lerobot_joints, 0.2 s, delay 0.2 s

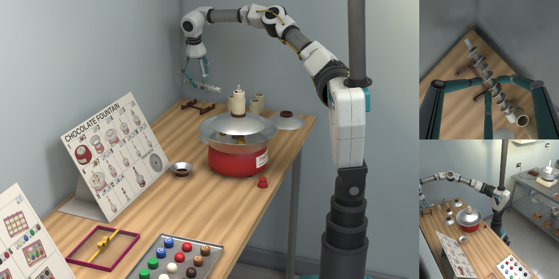R joints -42 122 19 46 -63 83 -22, 533 -709 104, -11 -16 -98, -99 10 9, 30, tips 0 -21 198, 21 12 200, -18 8 198. Torso joints 270. Base. Camera 433 1981 1078, 2 -91 -42, -100 -2 0
{"j1.pos": -42.2, "j2.pos": 121.9, "j3.pos": 18.7, "j4.pos": 45.8, "j5.pos": -62.7, "j6.pos": 83.4, "j7.pos": -21.8, "grip.pos": 17, "thumb_x.pos": 0.0, "thumb_y.pos": -20.9, "thumb_z.pos": 198.2, "index_x.pos": 21.2, "index_y.pos": 12.2, "index_z.pos": 199.6, "middle_x.pos": -17.5, "middle_y.pos": 7.8, "middle_z.pos": 198.4, "t1.pos": 270.1, "forward.pos": 0.0, "left.pos": 0.0, "turn_left.pos": 0.0}

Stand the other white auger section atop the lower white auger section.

{"j1.pos": -36.7, "j2.pos": 121.1, "j3.pos": 17.2, "j4.pos": 53.1, "j5.pos": -65.3, "j6.pos": 83.7, "j7.pos": -16.8, "grip.pos": 9, "thumb_x.pos": 0.0, "thumb_y.pos": -16.6, "thumb_z.pos": 197.2, "index_x.pos": 10.1, "index_y.pos": 5.2, "index_z.pos": 196.4, "middle_x.pos": -10.7, "middle_y.pos": 7.7, "middle_z.pos": 196.9, "t1.pos": 270.1, "forward.pos": 0.0, "left.pos": -0.1, "turn_left.pos": 0.0}
